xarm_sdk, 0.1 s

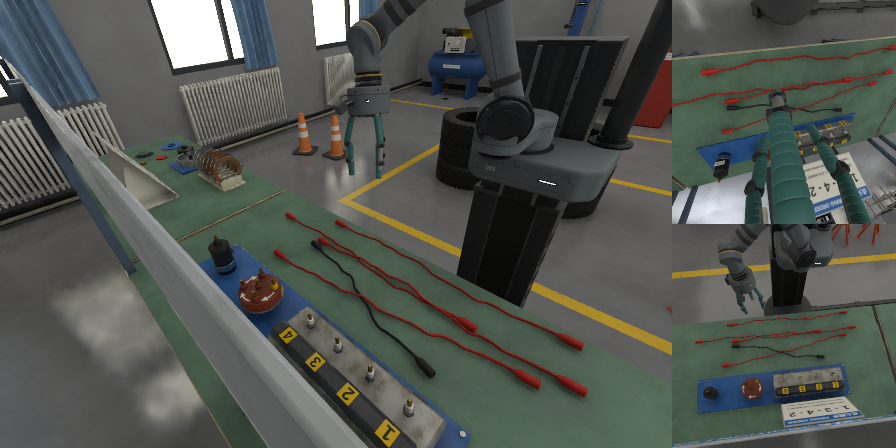R 379 -244 273, 15 15 -98, -60 80 3, 80. Base. Camera 938 231 619, -55 -61 -57, -71 70 -7
arm.set_servo_cartesian([378.5, -243.6, 273.3, 178.3, 12.0, -143.1])
arm.set_gripper_position(529)
base.move(0.0, 0.0, 0.0)

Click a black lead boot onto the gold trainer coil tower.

arm.set_servo_cartesian([386.3, -247.2, 268.3, 178.3, 9.5, -134.1])
arm.set_gripper_position(264)
base.move(0.0, -0.1, 0.0)
